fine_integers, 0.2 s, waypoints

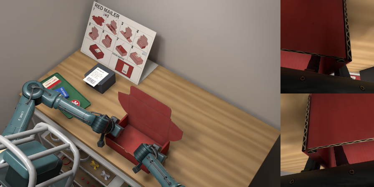R 537 -126 814, 56 -2 -83, -2 100 -4, 26. L 539 113 813, 58 4 -82, 0 100 5, 26. Base. Camera -123 -514 2141, 51 39 -76, 62 -79 1
53714,-12567,81439,-429,25506,-469,2620,53865,11270,81318,177,25253,611,2561,0,0,0

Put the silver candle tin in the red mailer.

53745,-12492,81639,-404,25341,-527,2620,53915,11286,81952,184,25226,708,2560,-5,-5,0
